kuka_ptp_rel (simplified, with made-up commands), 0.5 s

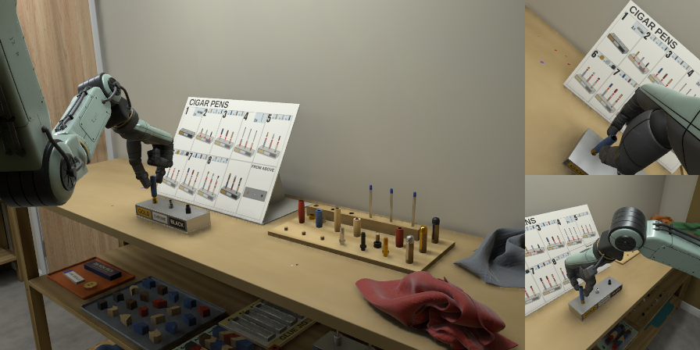R joints -64 13 98 -23 -78 35, 396 494 100, 4 3 -100, 89 45 5, 8, tips 20 38 148, 22 76 150, 8 54 76, -14 51 68. Torso joints 766. Camera 134 -702 414, 41 88 -26, 90 -43 -4

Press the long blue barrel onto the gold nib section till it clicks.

PTP_REL {A1 -0.01, A2 0.73, A3 2.15, A4 0.20, A5 -2.66, A6 -1.12}
GRIP(9.4)
SET_thumb({thumb_x -0.8, thumb_y -1.1, thumb_z 0.0})
SET_index({index_x -1.0, index_y -0.1, index_z 0.0})
SET_middle({middle_x -0.9, middle_y 0.0, middle_z 11.2})
SET_ring({ring_x 0.0, ring_y -1.7, ring_z 10.3})
